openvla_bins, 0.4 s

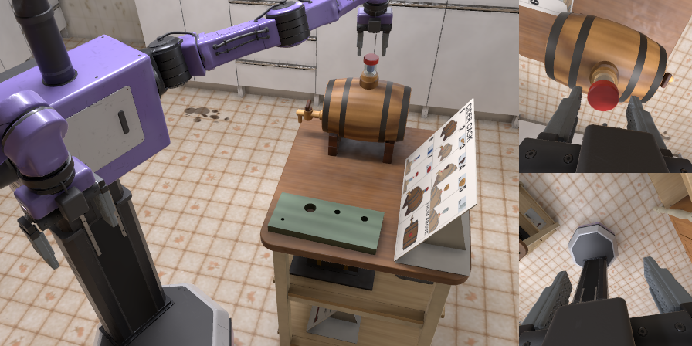R -273 97 747, 7 73 68, -67 54 -51, 94. L 330 -361 1443, 7 73 68, -98 -6 17, 59. Base. Camera 1098, -7 -73 -68

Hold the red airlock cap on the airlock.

128 128 128 128 128 128 255 99 159 72 128 127 129 254 128 128 128
